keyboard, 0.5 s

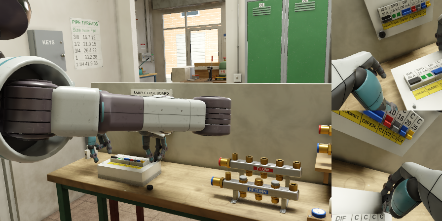R -73 458 1305, -1 100 -1, 79 1 61, 13, tips 17 41 153, 34 73 154, 8 75 154. L -322 457 1375, 27 96 -5, -47 9 -88, 50, tips 21 -10 153, 22 -106 155, 9 -54 93. Base. Camera 1421, -1 19 98, 100 5 0

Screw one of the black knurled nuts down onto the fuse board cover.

R> z8 thumb -4 -15 2 index 1 11 1 middle 0 10 2
